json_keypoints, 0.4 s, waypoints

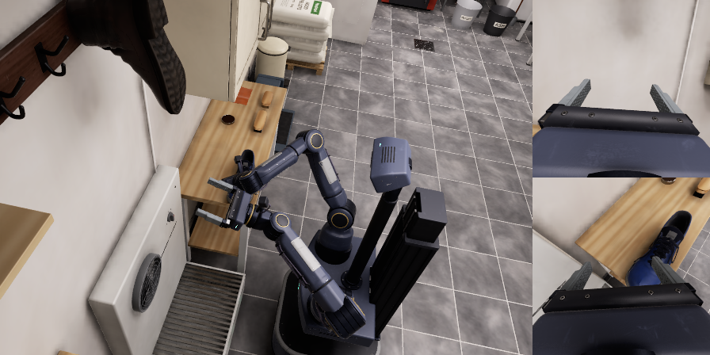R 549 -200 784, 50 -57 -66, -75 -66 -1, 110. L 519 212 1149, 95 1 32, 1 -100 0, 110. Camera 288 966 2073, 6 -69 -73, -98 -19 9
{"right": {"points": [489.3, -131.9, 862.2, 598.4, -157.0, 784.3, 500.5, -242.4, 782.9]}, "left": {"points": [405.2, 210.8, 1110.3, 519.6, 146.8, 1148.4, 518.3, 276.7, 1148.6]}}

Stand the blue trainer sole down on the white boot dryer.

{"right": {"points": [494.9, -215.7, 848.5, 581.9, -284.2, 768.7, 456.8, -319.4, 768.5]}, "left": {"points": [405.2, 210.8, 1110.0, 519.6, 146.7, 1148.0, 518.4, 276.6, 1148.4]}}
